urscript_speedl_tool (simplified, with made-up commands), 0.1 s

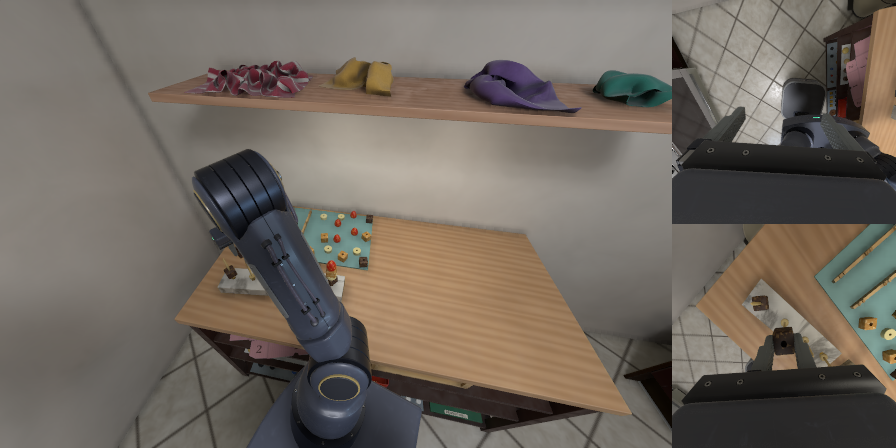R -311 561 474, -12 99 12, 74 0 67, 27. L -466 292 -131, 0 100 0, 44 0 90, 110. Base. Head -64 43. Camera 1576, 0 69 73, 100 0 0

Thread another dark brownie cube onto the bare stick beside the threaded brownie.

right: speedl(in_tool([-0.017, 0.000, 0.099, 0.00, 0.00, 0.00]), a=5)
right: rq_move(195)
left: speedl(in_tool([0.000, 0.000, 0.000, 0.00, 0.00, 0.00]), a=5)
left: rq_move(0)
set_base([0.000, 0.000, 0.00])
set_head([0.00, 0.00])
